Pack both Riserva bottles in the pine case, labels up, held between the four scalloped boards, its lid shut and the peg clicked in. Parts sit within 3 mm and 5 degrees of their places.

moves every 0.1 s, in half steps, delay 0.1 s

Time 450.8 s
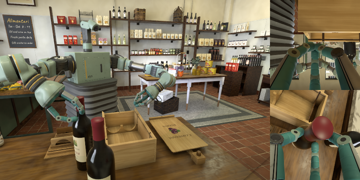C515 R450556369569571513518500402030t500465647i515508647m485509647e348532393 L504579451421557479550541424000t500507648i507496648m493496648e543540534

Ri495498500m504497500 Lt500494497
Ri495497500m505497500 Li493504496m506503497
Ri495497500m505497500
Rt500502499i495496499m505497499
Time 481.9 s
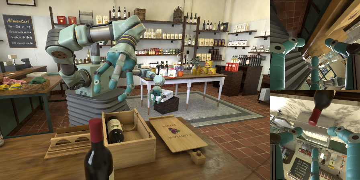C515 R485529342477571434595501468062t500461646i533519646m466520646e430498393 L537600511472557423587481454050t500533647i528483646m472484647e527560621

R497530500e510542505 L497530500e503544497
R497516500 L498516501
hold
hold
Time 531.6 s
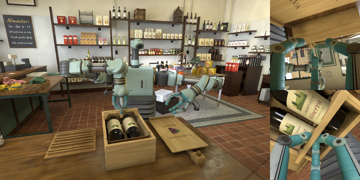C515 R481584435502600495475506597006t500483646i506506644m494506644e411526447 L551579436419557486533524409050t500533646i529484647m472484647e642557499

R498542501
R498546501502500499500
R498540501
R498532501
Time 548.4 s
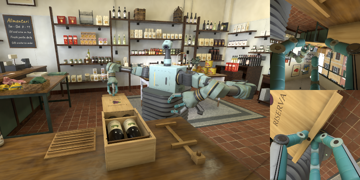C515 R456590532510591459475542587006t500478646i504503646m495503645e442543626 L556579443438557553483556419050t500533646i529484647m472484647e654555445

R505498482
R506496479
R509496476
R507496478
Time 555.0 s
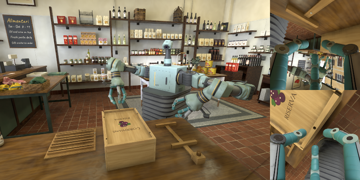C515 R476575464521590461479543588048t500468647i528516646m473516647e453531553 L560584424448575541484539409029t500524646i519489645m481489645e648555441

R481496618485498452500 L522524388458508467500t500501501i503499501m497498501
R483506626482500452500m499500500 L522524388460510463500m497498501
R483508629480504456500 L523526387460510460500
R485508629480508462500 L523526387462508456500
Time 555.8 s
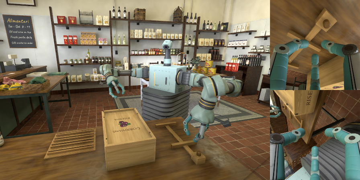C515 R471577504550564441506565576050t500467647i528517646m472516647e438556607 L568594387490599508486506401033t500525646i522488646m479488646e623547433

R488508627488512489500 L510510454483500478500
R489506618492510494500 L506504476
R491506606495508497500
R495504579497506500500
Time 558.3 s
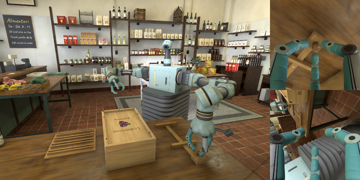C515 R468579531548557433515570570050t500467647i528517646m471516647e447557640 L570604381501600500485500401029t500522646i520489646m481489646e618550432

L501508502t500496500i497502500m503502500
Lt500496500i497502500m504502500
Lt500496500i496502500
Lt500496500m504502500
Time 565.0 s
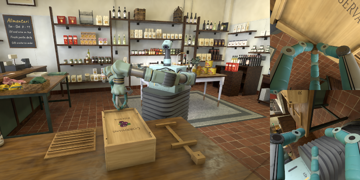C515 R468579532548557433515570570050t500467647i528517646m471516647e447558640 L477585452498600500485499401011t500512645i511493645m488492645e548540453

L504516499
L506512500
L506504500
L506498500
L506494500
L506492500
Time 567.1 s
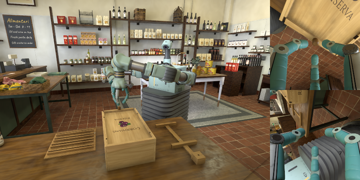C515 R468579532548557433515570570050t500467647i528517646m471516647e447558640 L478573453495600496485496401048t500533647i527484647m473484647e550532453

L533434516478498527500t500525500i523487500m477487500
L537432518478500535500t500526500i524486500m476486500
L540430521479500540500t500526500i524486500m476486500e564502460
L540432521481502543500t500525499i522487499m478487499
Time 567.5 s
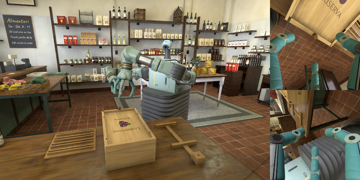C515 R468579532548557433515570570050t500467647i528517646m471516647e447558640 L484560456473595482489478403124t500571648i560465647m440465648e561529446

L537438518484502540500t500514499
L530450513488502532500t500507499m493496499
L522466510493502522500i502499500
L511480506
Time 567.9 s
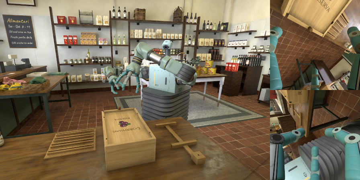C515 R468579532548557433515570570050t500467647i528517646m471516647e447558640 L488552458457587476492470405142t500582646i571459646m429459646e569530442

L505490503500502506500
L503496500
hold
hold
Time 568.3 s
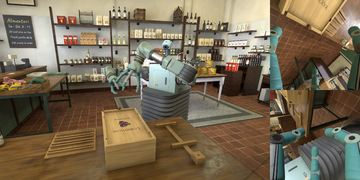C515 R468579532548557433515570570050t500467647i528517646m471516647e447558640 L488551458454586476492470405142t500582646i571459646m429459646e570530441

hold
hold
hold
hold
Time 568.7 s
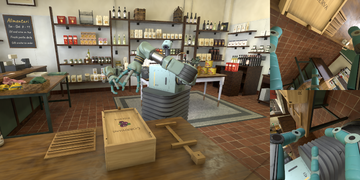C515 R468579532548557433515570570050t500467647i528517646m471516647e447558640 L488551458455586476492470405142t500582646i571459646m429459646e570530441

hold
hold
hold
hold
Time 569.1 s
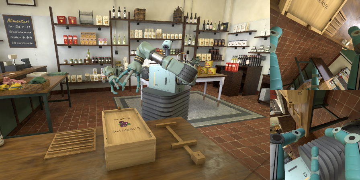C515 R468579532548557433515570570050t500467647i528517646m471516647e447558640 L488551458455586476492470405142t500582646i571459646m429459646e570530441

done
